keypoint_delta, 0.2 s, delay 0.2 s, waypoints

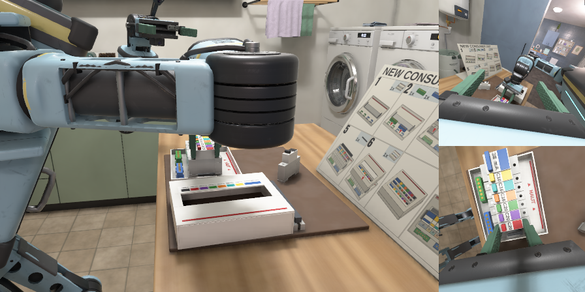R -35 268 722, -5 94 33, 99 0 15, 44. L -119 2 905, 58 7 -81, -81 -7 -59, 110. Base. Camera 344, 0 33 94, 100 1 0

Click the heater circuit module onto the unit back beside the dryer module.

R499494501489501500515499504 L501500501 B500500500
